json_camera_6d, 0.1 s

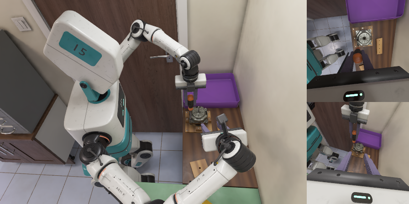R 222 93 737, 3 -17 99, 99 -16 -6, 50. L 182 2 939, 15 64 75, 99 -5 -15, 29. Base. Camera 970, -15 -64 -75
{"right": {"position": [0.222, 0.093, 0.737], "rotation": [-0.167, -0.972, -0.162, 0.986, -0.160, -0.057], "gripper": 0.050}, "left": {"position": [0.182, 0.002, 0.939], "rotation": [0.056, -0.763, 0.644, 0.987, -0.055, -0.151], "gripper": 0.029}, "base": [0.000, 0.000, 0.000]}

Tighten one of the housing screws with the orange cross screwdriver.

{"right": {"position": [0.222, 0.093, 0.737], "rotation": [-0.166, -0.973, -0.163, 0.986, -0.159, -0.056], "gripper": 0.050}, "left": {"position": [0.183, 0.008, 0.945], "rotation": [-0.125, -0.740, 0.661, 0.981, -0.193, -0.032], "gripper": 0.000}, "base": [0.000, 0.000, 0.000]}
